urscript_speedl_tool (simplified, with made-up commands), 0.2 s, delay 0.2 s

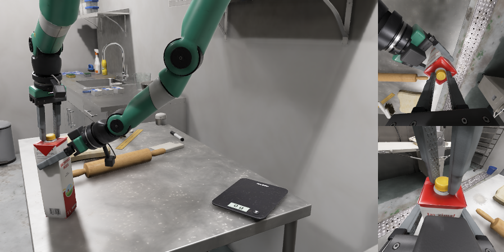R -387 345 873, -87 48 13, 14 -1 99, 67. L -377 269 868, -14 98 15, -70 1 -71, 26. Base. Camera 510, 0 27 96, 100 0 0

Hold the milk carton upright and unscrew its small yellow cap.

right: speedl(in_tool([0.000, 0.000, 0.000, 0.00, 0.00, 0.00]), a=5)
right: rq_move(54)
left: speedl(in_tool([-0.002, -0.001, 0.000, -0.02, 0.00, -2.10]), a=5)
left: rq_move(255)
set_base([0.000, 0.000, 0.00])
